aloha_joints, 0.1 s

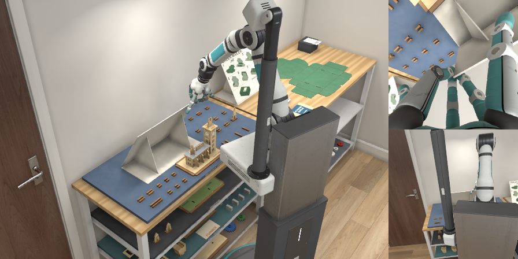R joints -3 20 115 11 26 -24, 615 49 267, 33 10 -94, 90 28 34, 0, tips 0 -5 146, 101 -33 139, 6 5 149, -6 5 151, -102 -33 138. Torso joints 794. Base. Camera -1023 1081 1461, 69 -43 -58, -54 -84 -1
[-0.048, 0.346, 2.002, 0.197, 0.459, -0.418, 0.00, 0.000, -0.005, 0.146, 0.101, -0.033, 0.139, 0.006, 0.005, 0.149, -0.006, 0.005, 0.151, -0.102, -0.033, 0.138, 0.794, 0.000, 0.000, 0.000]

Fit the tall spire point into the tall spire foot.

[-0.073, 0.336, 2.016, 0.183, 0.452, -0.383, 0.18, 0.000, 0.024, 0.121, 0.104, -0.034, 0.136, -0.015, -0.020, 0.124, 0.017, -0.023, 0.125, -0.104, -0.034, 0.136, 0.794, 0.000, 0.000, 0.000]
